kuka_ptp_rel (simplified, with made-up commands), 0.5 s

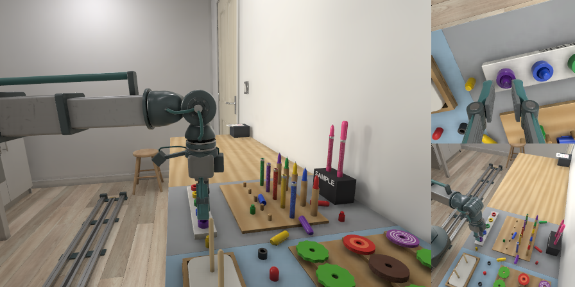R joints 9 92 113 130 0 -91 1, 745 -105 878, 0 0 -100, 17 99 0, 22. Torso joints 596. Base. Camera 701 -599 1141, 15 96 -22, 99 -15 -2

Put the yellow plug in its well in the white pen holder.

PTP_REL {A1 3.28, A2 -0.52, A3 6.0, A4 5.3, A5 -0.14, A6 0.30, A7 46.02}
